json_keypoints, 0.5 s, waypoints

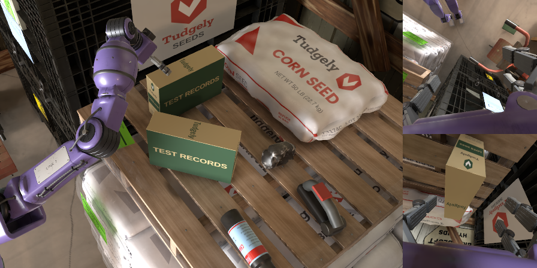R 601 -525 385, 43 -30 -85, 62 78 4, 128. L 385 197 476, 0 0 -100, 0 100 0, 128. Camera -488 -809 1400, 62 6 -78, 15 -99 4
{"right": {"points": [549.2, -488.6, 486.5, 554.8, -582.9, 381.9, 646.9, -467.3, 387.1]}, "left": {"points": [385.3, 197.0, 596.4, 385.4, 271.0, 476.4, 385.5, 123.0, 476.4]}}

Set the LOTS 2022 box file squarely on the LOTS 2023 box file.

{"right": {"points": [592.1, -544.6, 454.2, 594.1, -651.5, 362.4, 698.9, -547.0, 362.2]}, "left": {"points": [385.1, 197.4, 596.4, 385.2, 271.4, 476.4, 385.2, 123.4, 476.4]}}
